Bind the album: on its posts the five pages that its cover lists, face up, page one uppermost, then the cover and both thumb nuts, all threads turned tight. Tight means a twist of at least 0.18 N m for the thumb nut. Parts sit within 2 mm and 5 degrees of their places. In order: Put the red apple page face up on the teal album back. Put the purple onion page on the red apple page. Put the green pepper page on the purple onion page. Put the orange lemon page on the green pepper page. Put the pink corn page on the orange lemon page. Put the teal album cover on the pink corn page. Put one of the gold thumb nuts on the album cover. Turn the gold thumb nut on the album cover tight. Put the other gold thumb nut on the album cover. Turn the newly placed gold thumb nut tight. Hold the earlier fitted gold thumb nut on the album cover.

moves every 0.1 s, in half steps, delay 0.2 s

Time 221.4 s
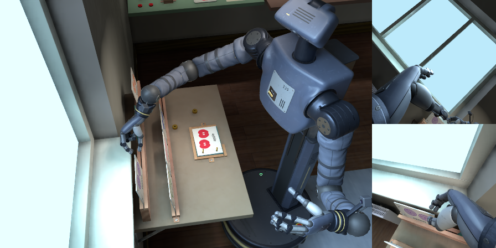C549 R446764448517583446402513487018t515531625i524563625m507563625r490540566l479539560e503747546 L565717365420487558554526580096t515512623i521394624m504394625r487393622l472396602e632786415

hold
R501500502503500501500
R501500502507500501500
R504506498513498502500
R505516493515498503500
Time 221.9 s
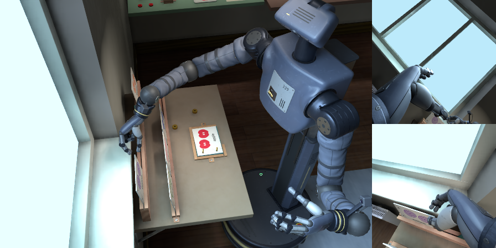C549 R445764448517583447402512487018t515531625i524563625m507563625r490540566l479539560e503747546 L565717365420487558554526580096t515512623i521394624m504394625r487393622l472396602e632786415

R506532490
R505544488503500501500
R507540492
R507528496t500505500i500496500m500496500
R509514500500500504500t500506500i500495500
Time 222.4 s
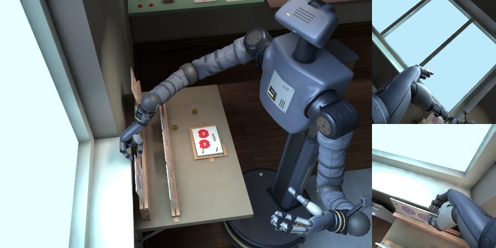C549 R446771445516588455402512487018t515531625i524563625m507563625r490540566l479539560e503748542 L565717365420487558554526580096t515512623i521394624m504394625r487393622l472396602e632786415

R513508502500500509500i500495500m500496501
R513504502499500510500t500505500i500495500m500495500
R513504502497500511500t500505500i500495500m500495500
R514504504497500511500t500505500i500495500m500494500
R514504504499500510500t500505500i500494500m500495500
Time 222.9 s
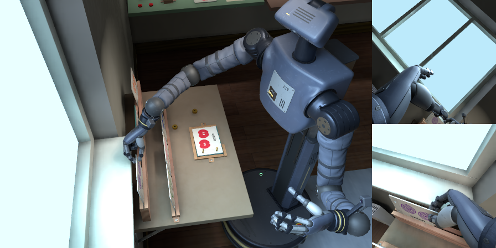C549 R447774445511588454401506487004t515537625i524557626m507557625r490540566l479539560e505750543 L565717365420487558554526580096t515512623i521394624m504394625r487393622l472396602e632786415

Rt500504498i499498499m499499499
Rt501510496i499497498m499497498r500500498l500500498
R503492501t502516494i498495497m499495497r500500497l501500497
R504474503t502516494i498493497m500494497
R508448507501500497500r500500497l501501497
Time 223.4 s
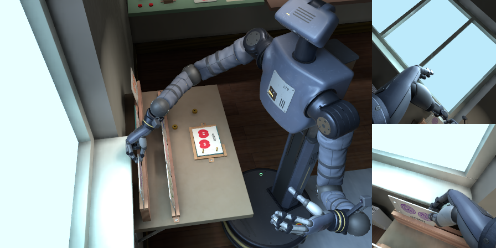C549 R449775445506588453401500487000t515540624i524555626m506554625r490540565l478539559e506752545 L566717365420487558554526580096t515512623i521394624m504394625r487393622l472396602e632786415

R514436517501500493500t502514495r500500497
R531454540504502482500m499494497l501500498e482470505
R546484564506504469500r500500497l500500498
R554498575508504464500
R555502577510502463500t501514495r500501497l500500498
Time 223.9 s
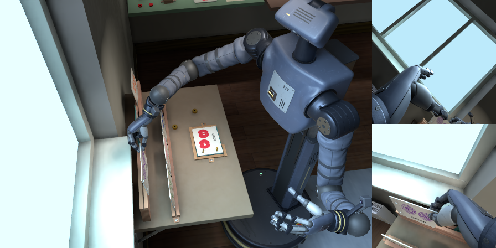C549 R453763451514588455401510489000t515541624i523555625m507554625r490540561l479540555e503747547 L566717365420487558554526580096t515512623i521394624m504394625r487393622l472396602e632786415

R555502577509502461500
R555502577509504461500l500501498
R557504576509504461500r499501499
R557504576507502462500
R555506577507502462500
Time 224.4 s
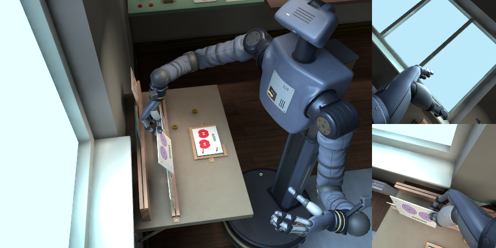C549 R469763472542582461410544494000t515541624i523555625m506554625r491541557l479540552e506746560 L565717365420487558554526580096t515512623i521394624m504394625r487393622l472396602e632786415

R554508578509504461500r500501499l500501499
R553514573509504461500e508482536
R551522568509502461500e508474539
R547532566508504464500
R543540563508504464500
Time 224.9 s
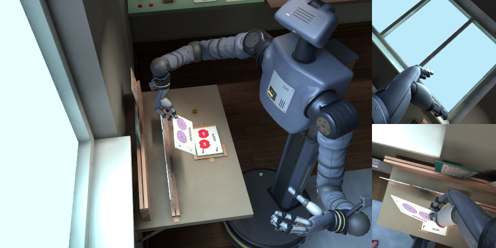C549 R484764492567565464431572501000t515541624i523555625m506554625r490542556l478542551e511743575 L565717365420487558554526580096t515512623i521394624m504394625r487393622l472396602e633786414

R540548558509504461500
R539556554509504461500
R536566549508502464500
R534574545508502464500e500512491
R532582542508504464500e495516482
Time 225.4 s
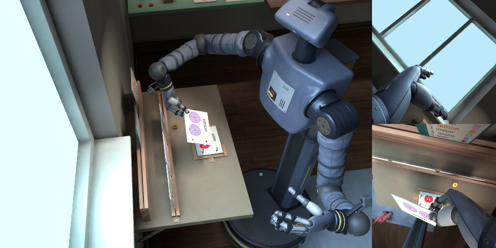C549 R496776508585540466461591510000t515541624i523555625m506554625r490542556l478542551e519741586 L565717365420487558554526580096t515512623i521394624m504394625r487393622l472396602e633786414

R527584538509504466500
R527582533508502468500
R525574530507502471500
R519552522506502481500
R514530513503502489500
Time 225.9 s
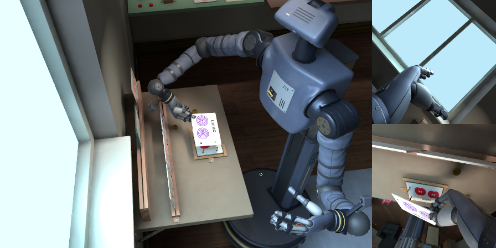C549 R503797518593512465493598517000t515541624i523555625m506554625r490542556l478542551e522746586 L565717365420487558554526580096t515512623i521394624m504394625r487393622l472396602e632786415

R507514505
R505508502
R504504503500500500500
hold
hold
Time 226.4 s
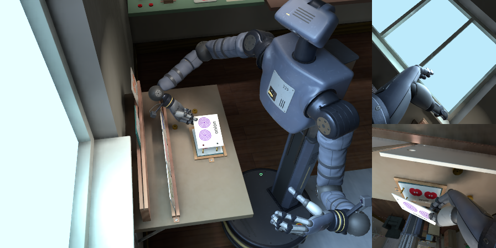C549 R505803520593506464501598519000t515541624i523555625m506554625r490542556l478542551e523750584 L565717365420487558554526580096t515512623i521394624m504394625r487393622l472396602e632786415

hold
hold
R504506500498502501500
R504512500496502502500
R504516500496502502500
R504516500496504502500
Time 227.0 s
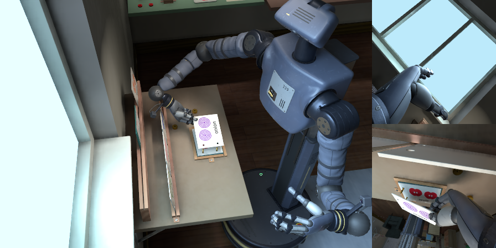C549 R506803520593505464501598519000t515541624i523555625m506554625r490542556l478542551e523750584 L565717365420487558554526580096t515512623i521394624m504394625r487393622l472396602e632786415

R504518500
R505522502t500514495r500501500
R505524502
R505524502
R504516503
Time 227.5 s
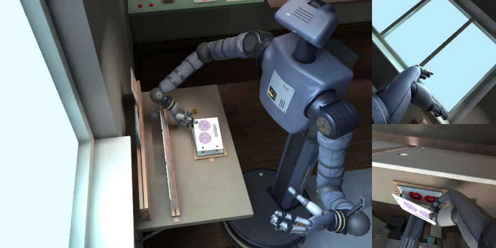C549 R506808519592506462501599516000t514541624i523555625m506554625r490542556l478542551e524752583 L565717365420487558554526580096t515512623i521394624m504394625r487393622l472396602e632786415

hold
hold
hold
hold
R503500501
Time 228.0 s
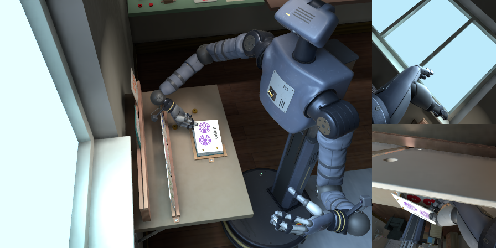C549 R506811520592506462501599516000t514541624i523554625m506554625r490543556l478542551e524753582 L565717365420487558554526580096t515512623i521394624m504394625r487393622l472396602e632786415

R502500499
hold
hold
hold
R505504502504500500500
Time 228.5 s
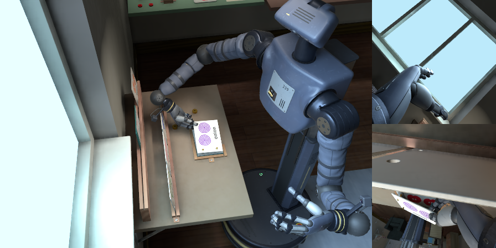C549 R506811519592506462501599516000t514541624i523554625m506554625r490543556l478542551e524753582 L565717365420487558554526580096t515512623i521394624m504394625r487393622l472396602e632786415

R507506501508502502500t500510496i499494498m500496498
R507506501510508506500t500504499i500498499m500499499
R506506503512516509500t500499500i500501500m500501500
R507504505515524515500t500498500i500503500m500502500
R507504505515528519500t500497500i500504500m500503500
R506504503515528519500t500496500i500504500m500504500
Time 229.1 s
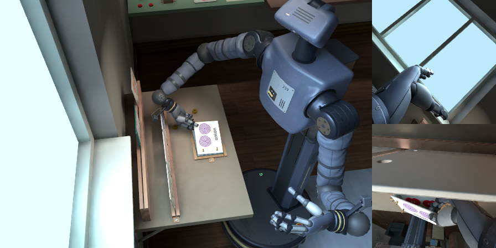C549 R506812519589512457498597524000t514540625i523555625m506555625r490543556l478542551e525752585 L565717365420487558554526580096t515512623i521394624m504394625r487393622l472396602e632786415

R508504502514530517500t500492500i500506500m500508500r500498503l500499504
R508504502515530519500t501493500r500497504l500499503
R509502504517530518500r500499505l501498506
R509502504515530519500r500499503l500500503
R509504504515528519500l500500503
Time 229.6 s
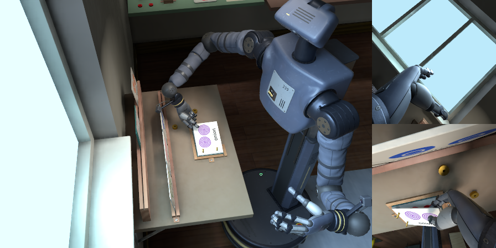C549 R507814519571534438491591540015t514532625i523562625m506563625r490541559l478541553e531744596 L565717365420487558554526580096t515512623i521394624m504394625r487393622l472396602e632786415

R508504502516528516500r500500502l500500502
R510506501516530516500r500500502
R510506501515528519500r500500502
R509504504514526517500r500500502l501500501
R506504511511520512500r500500502
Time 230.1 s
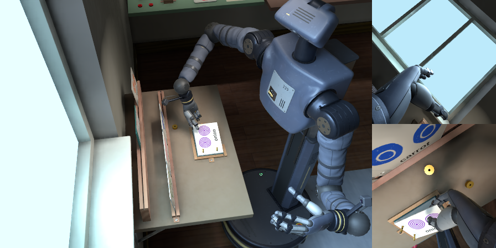C549 R508815519545554429489582556019t515530625i523563625m506565625r490540563l478540558e534736602 L565717365420487558554526580096t515512623i521394624m504394625r487393622l472396602e632786415

R501506518507514508500m500499500r500500502
R496506527l500499501
R492506532501502502500
R491506534m500499500
R494500531t500501500
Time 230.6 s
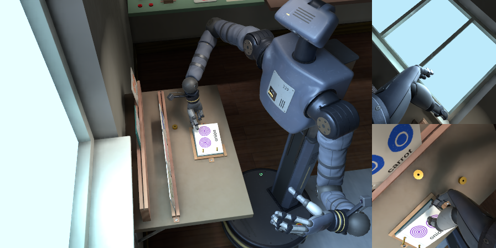C549 R507817522527564428491576564018t515530625i523563625m506564625r490540566l479540559e536731605 L565717365420487558554526580096t515512623i521394624m504394625r487393622l472396602e632786415

R494474526499498503500m500499500
R492448515498494505500
R487444484500486513500
R481450453501476522500
R478456439500472525500
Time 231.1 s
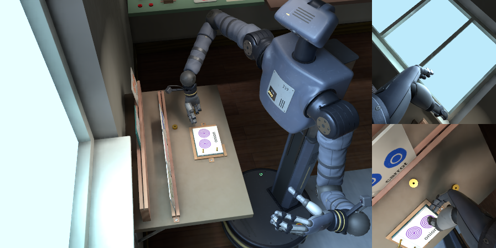C549 R504811528527564428488576564017t515531625i523563625m506563625r490540566l479539560e536721608 L565717365420487558554526580096t515512623i521394624m504394625r487393622l472396602e632786415

R476460438498472526500
R477462437497472524500
R479464436499472523500
R478468435500472525500e461568444
R478472435498472526500
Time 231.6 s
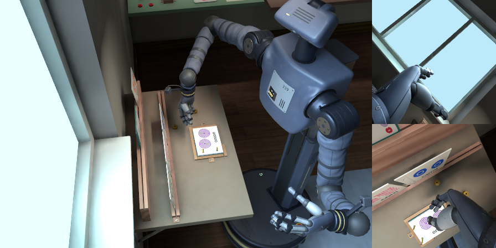C549 R498799513530570435456570556017t515531625i523563625m506563625r490540566l479539560e532730603 L565717365420487558554526580096t515512623i521394624m504394625r487393622l472396602e632786415

R477476433498472526500
R477480433498472526500
R476482431498472526500
R476486431497472524500
R477490428499474523500
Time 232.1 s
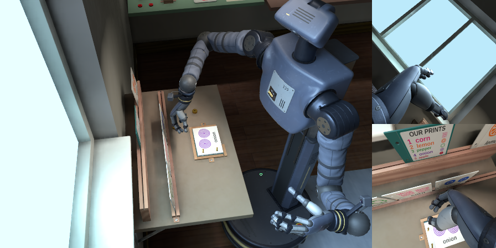C549 R491791494529577443427556539017t515531625i523563625m506563625r490540566l479539560e524743590 L565717365420487558554526580096t515512623i521394624m504394625r487393622l472396602e633786414

R477492428500474525500
R476494427498472526500
R476496427498472526500
R475496429498472526500
R475496429497472524500
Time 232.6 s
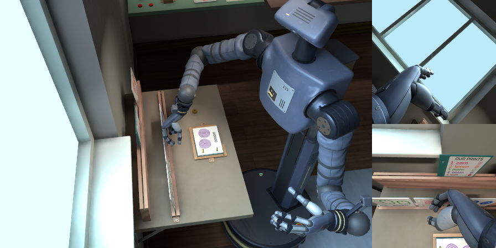C549 R483788474525583450409537516017t515531625i523563625m506563625r490540566l479539560e516752574 L565717365420487558554526580096t515512623i521394624m504394625r487393622l472396602e633786414

R480496434497474524500
R482496442498478522500e477500442
R486496458499484514500
R493498474499490510500
R500500491
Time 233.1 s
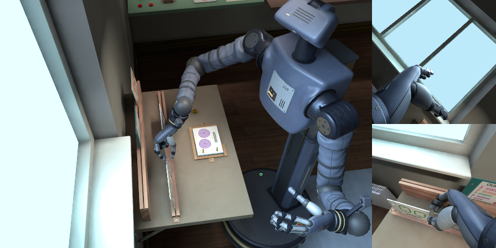C549 R476787455518587454402516492017t515531625i523563625m506563625r490540566l479539560e511754560 L565717365420487558554526580096t515512623i521394624m504394625r487393622l472396602e632786415

hold
hold
hold
R504512498
R504526495
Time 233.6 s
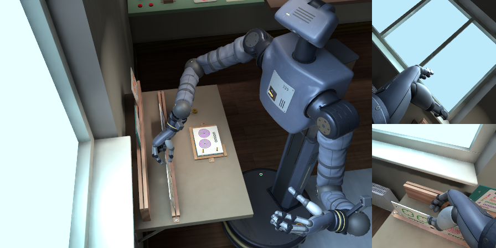C549 R474786451516588455401511487017t515531625i523563625m506563625r490540566l479539560e510754557 L565717365420487558554526580096t515512623i521394624m504394625r487393622l472396602e632786415

R507542492
R506550490t500505500i501496500m500496500
R507544492i500495500
R506530494t500505500i500495500m500495500
R504516498t500505500i500495500m500495500
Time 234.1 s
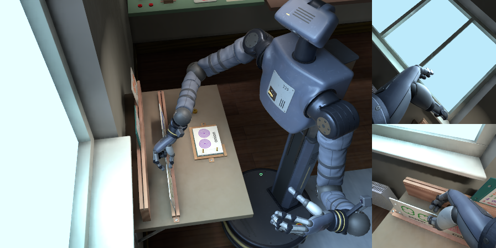C549 R475796449516588455402512487013t515533625i524561625m506561625r490540566l479539560e512757556 L565717365420487558554526580096t515512623i521394624m504394625r487393622l472396602e632786415

Rt500505500i500495500m500495500
Rt500505500i500495500m500495500
Rt500500499i500494500m500495500
Rt500505498i500498499m500499499
Rt501511496i499496498m499497498r500500498l500501498
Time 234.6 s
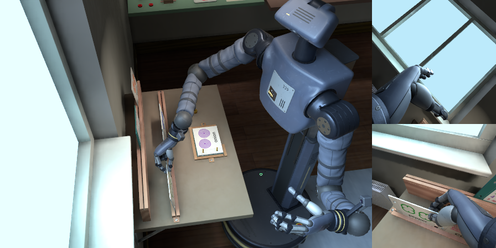C549 R475799449516588454401511487001t515539625i524554626m507554626r490540566l479539560e513759555 L565717365420487558554526580096t515512623i521394624m504394625r487393622l472396602e632786415

Rt502518494i498496497m499496497r500500497l501500497
R503498501i498494497l501501497
R501488502i498493497m500494497r500500497l501501497
R501472502t501514495r500500497
R508452502502500495500l500500498e474476482
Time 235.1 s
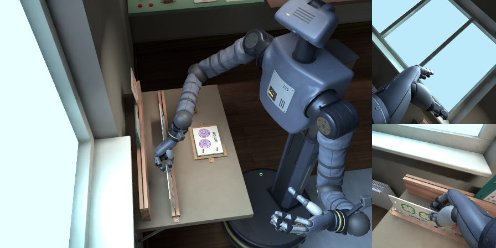C549 R475798448516588455401512487000t515541624i524554625m506554625r490540563l479540557e513759555 L565717365420487558554526580096t515512623i521394624m504394625r487393622l472396602e632786415

R518442504502500487500r500500497l500500498
R537458510506502478500
R552480520508504468500r500501497l500501498
R544494540508504464500
R531504561510502463500
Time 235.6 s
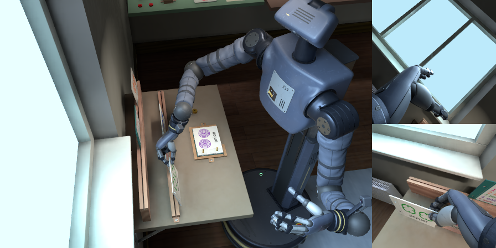C549 R481787450526586457404524489000t515541624i523554625m507554625r490540559l479540553e509755554 L565717365420487558554526580096t515512623i521394624m504394625r487393622l472396602e632786414

R523506572510502463500r499501499l500501498
R519506574508504464500
R519508572508504464500
R520510571510504463500r500501499
R520512571510504463500
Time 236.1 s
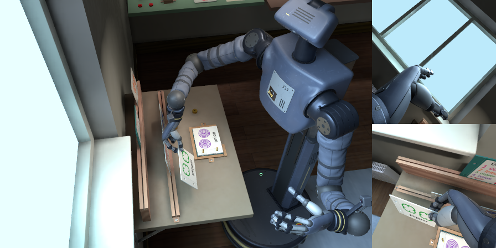C549 R489787467553576462417556496000t515541624i523554625m507554625r490542557l478542551e511752564 L565717365420487558554526580096t515512623i521394624m504394625r487393622l472396602e632786414

R520516571507502462500e503488519
R520518571508502464500
R520520571508504464500
R520522571510504463500
R521524568510504463500
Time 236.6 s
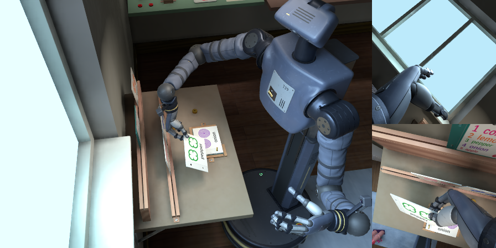C549 R495790486575556465442581503000t515541624i523554625m507554625r490542556l478542551e514748575 L565717365420487558554526580096t515512623i521394624m504394625r487393622l472396602e632786415

R521528568508502464500
R521530568508502464500
R521532568508504464500
R521534568509504466500
R523534563510502467500
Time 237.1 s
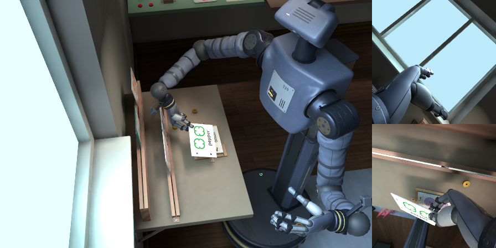C549 R501796505589529465474596512000t515541624i523554625m507554625r490542556l478542551e519747582 L565717365420487558554526580096t515512623i521394624m504394625r487393622l472396602e632786415

R521528555507502471500
R514520538505502479500
R510512522503500489500
R508508511502500495500
R506504506501500497500
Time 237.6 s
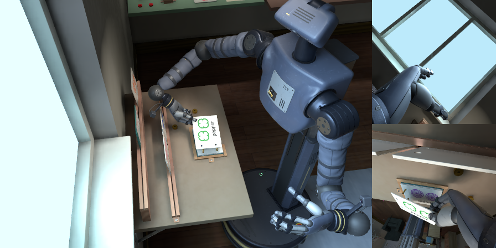C549 R505802519593507464500598519000t515541624i523554625m507554625r490542556l478542551e522748584 L565717365420487558554526580096t515512623i521394624m504394625r487393622l472396602e632786415

hold
hold
hold
R504508500499498503500
R506516499497498504500
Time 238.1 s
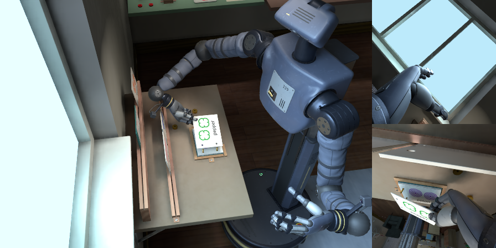C549 R505802520593505464502598519000t515541624i523554625m507554625r490542556l478542551e522749584 L565717365420487558554526580096t515512623i521394624m504394625r487393622l472396602e632786415

R507518501497500504500
R507516501497500504500
R504518500
R504522500498500501500
R503526501
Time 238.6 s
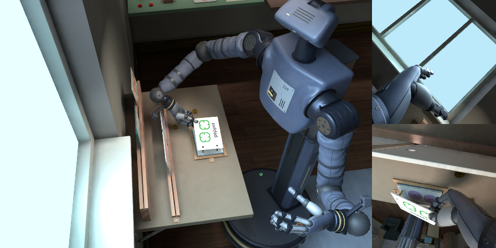C549 R506806519593507465499598517000t515541624i523554625m507554625r490542556l478542551e522750584 L565717365420487558554526580096t515512623i521394624m504394625r487393622l472396602e632786415

R504524503
R504514503
hold
R504502500
hold
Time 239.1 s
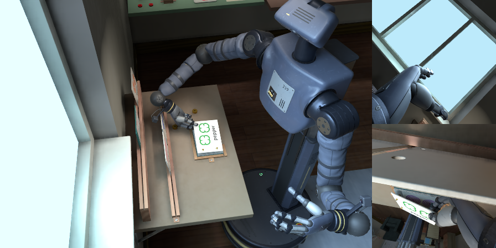C549 R506811519593507465499599517000t515541624i523554625m507554625r490542556l478542551e523752582 L565717365420487558554526580096t515512623i521394624m504394625r487393622l472396602e632786415

hold
R504500503
R504502503503500501500t501507498i499496499m500497499
R504504500505502502500t501500500i500499500m500499500
R504504500509508504500t500499500i500501500m500502500
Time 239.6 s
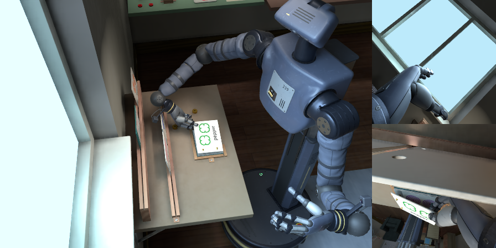C549 R506811519593507465499599517000t515541624i523554625m507554625r490542556l478542551e523752582 L565717365420487558554526580096t515512623i521394624m504394625r487393622l472396602e632786415

R506502503512516509500t500498500i500503500m500503500
R507502505513524516500t500497500i500504500m500504500
R507502505514528517500t500492500i500508500m500508500r500499502l500499501
R507504505514530517500r500497503l501498505
R508504502514530517500i500504500r500499506l500499504
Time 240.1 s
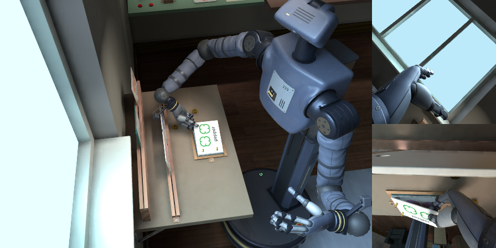C549 R507812519587519454494596528006t515537625i524558626m507558625r490542556l478542551e525749587 L565717365420487558554526580096t515512623i521394624m504394625r487393622l472396602e632786415

R508502502514530517500r500499504l501498504
R509502504515530519500r500500503l500499504
R509502504515530519500r500500502l500499504
R509502504514530517500r500500502
R511504503516530516500r500500502
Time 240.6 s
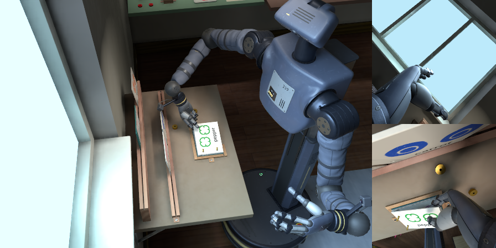C549 R508814519566540436488589544018t515531625i524564626m507564625r490540562l479539557e531741597 L565717365420487558554526580096t515512623i521394624m504394625r487393622l472396602e632786415

R510504501516530516500r500500502l501500501
R510504501514530517500r500500502
R508504502514528517500
R507504508512524514500
R503504514507516510500
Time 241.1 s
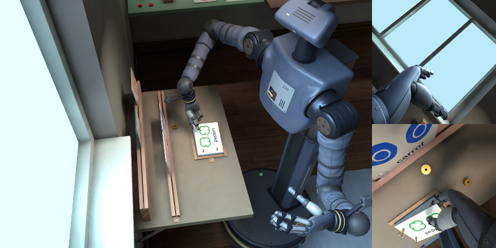C549 R508815519538558428489580559018t515531625i524563626m507564625r490540565l479539559e534733603 L565717365420487558554526580096t515512623i521394624m504394625r487393622l472396602e632786415

R498506522505508504500
R494508531
R493506533
R493504533
R492486532499500503500i500499500m500499500
